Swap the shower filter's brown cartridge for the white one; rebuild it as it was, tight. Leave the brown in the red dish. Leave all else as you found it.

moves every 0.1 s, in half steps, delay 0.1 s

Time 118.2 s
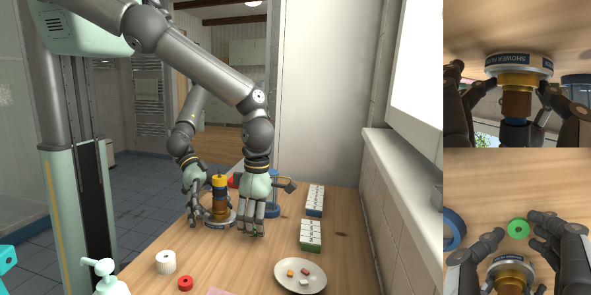C515 R519590402500600500464500407044t500471645i523525646m500533647r477525646e457474406 L495589418553563443573500568052t500537644i523422645m500467646r477422645e478503523

R493398504m500506500r500510500
R489398505t500495500m500502500e500420444
R480404510i500503500m500499500
R472406517m500497500
R455426530
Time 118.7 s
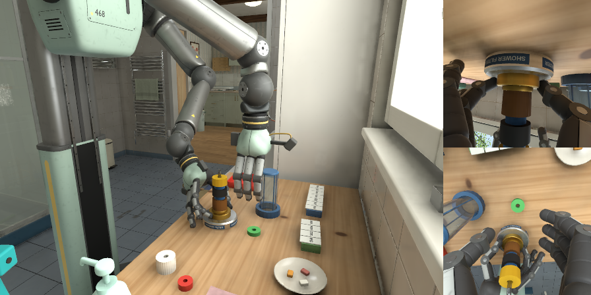C515 R517564403500600500464500407066t500459645i523539646m500543647r477539646e457451385 L495589418553563443573500568052t500537644i523422645m500467646r477422645e478503523

R439448541
R426472547
R424494548
R442518538
R465534523
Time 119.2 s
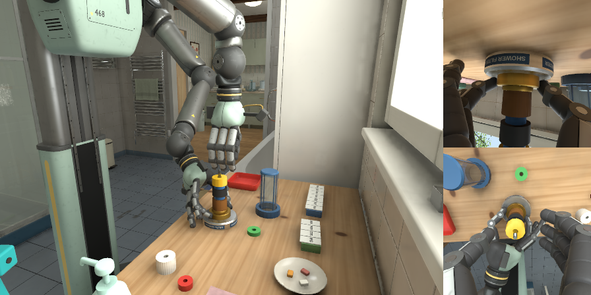C515 R501552414500600500464500407064t500459645i523540646m500541647r477540646e451442374 L494589418553563443573500568052t500537644i523422645m500467646r477422645e478503523

R484526511
R495508506
hold
hold
R498518501t500501500i500499500m500499500r500499500
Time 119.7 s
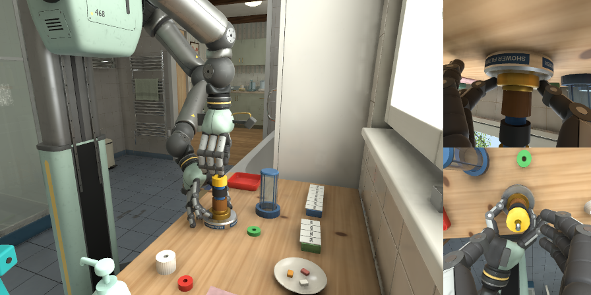C515 R497557417500600500464500407064t500459645i523540646m500541647r477540646e451446374 L495589418553563443573500568052t500537644i523422645m500467646r477422645e478503523

R500538500t500505500i500495500m500495500r500495500
R501540502t500508500i500492500m500492500r500492500
R501532502t500511500i500489500m500489500r500489500
R498518501t500512500i500488500m500488500r500488500
Rt500505500i500497500m500496500r500497500
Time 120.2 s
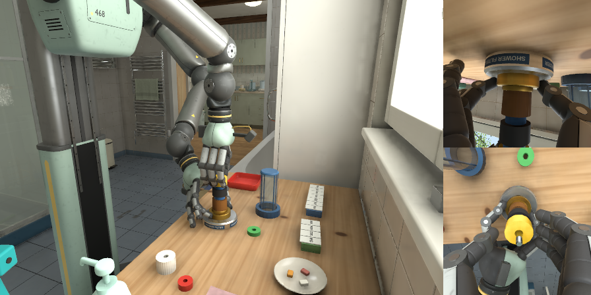C515 R497565417499600500464500407052t500465645i523533646m500534647r477533647e452451376 L495589418553563443573500568052t500537644i523422645m500467646r477422645e478503523

Rt500506499i500498500m500497500r500497500
Rt500511497i500495499m500494499r500495499
Rt500517495i500490498m500490498r500490498
Rt500516495
Rt500514496i500493499m500487497r500492499
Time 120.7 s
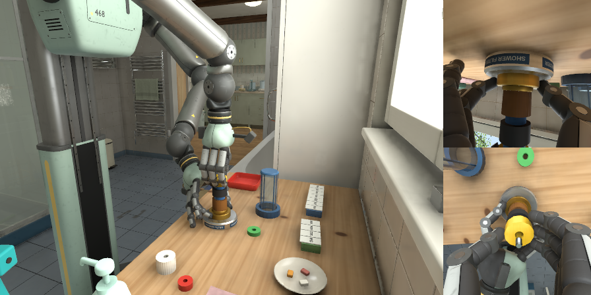C515 R497566417500600500464500407035t500476644i523522645m500529647r477522645e452451376 L494589418553563443573500568052t500537644i523422645m500467646r477422645e478503523

R498496499t500513496i500495499m500485496r500495499
R498482499t500513496m500484496
R498464499t500512497i500498500
R498444499t500510497m500487497
R500434494t500509498i500500501m500488498r500501501
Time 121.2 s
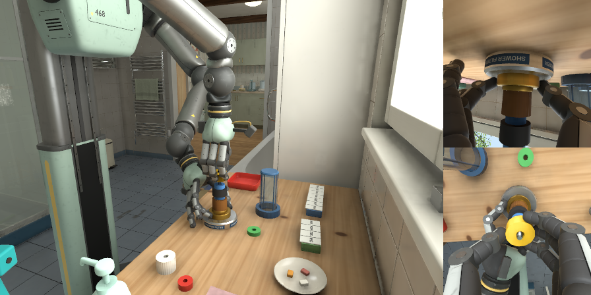C515 R497560417500600500464500407035t500477644i523517644m500529647r477516644e451449375 L494589418553563443573500568052t500537644i523422645m500467646r477422645e478503523

R513440473t500508498i500501501m500489498
R526452448t500506499i500502501m500489498r500502501
R538480426t500504499m500490498r500502500
R549504412t500502500i500503501m500491498r500503501
R550528410t500501500i500504501r500503501
